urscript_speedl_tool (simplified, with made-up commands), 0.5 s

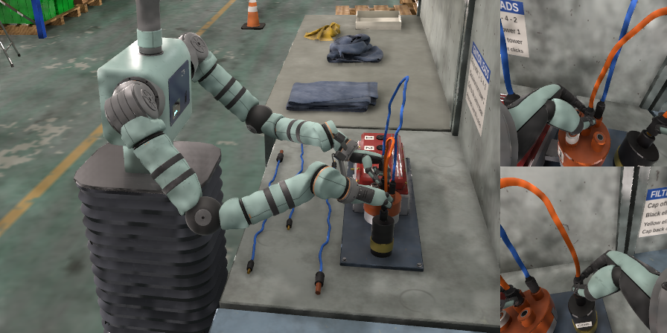R 307 758 1300, 46 62 64, 82 0 -58, 1, tips 13 30 104, 13 51 105, 5 36 60. L 329 769 1422, 24 58 -78, -96 4 -26, 2, tips 15 -30 104, 13 -52 105, 6 -38 53. Base. Camera 1729, -2 45 89, 100 4 0

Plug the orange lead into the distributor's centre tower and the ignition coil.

right: speedl(in_tool([0.002, -0.022, 0.003, 0.00, -0.08, 0.01]), a=5)
right: rq_move(255)
right: set_thumb([0.000, 0.000, 0.000])
right: set_index([0.000, 0.000, 0.000])
right: set_middle([0.000, 0.000, -0.009])
left: speedl(in_tool([0.000, -0.001, 0.001, 0.00, 0.00, 0.00]), a=5)
left: rq_move(255)
left: set_thumb([0.000, 0.000, 0.000])
left: set_index([0.000, 0.000, 0.000])
left: set_middle([0.000, 0.000, 0.000])
set_base([0.000, 0.000, 0.000])
